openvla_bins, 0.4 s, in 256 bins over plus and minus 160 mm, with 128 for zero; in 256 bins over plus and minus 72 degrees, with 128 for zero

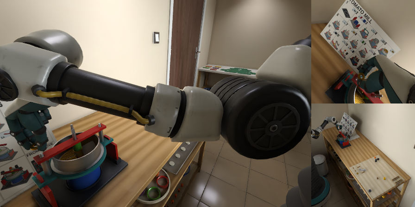R -271 92 337, -1 91 40, -94 -15 31, 16, tips 15 32 124, 23 64 125, 6 63 125, -10 43 56, -22 41 51. Base. Camera 425, 2 -91 -41

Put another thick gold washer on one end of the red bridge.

128 131 129 128 128 128 4 128 128 128 128 128 128 128 128 128 128 128 128 128 128 128 128 128 128
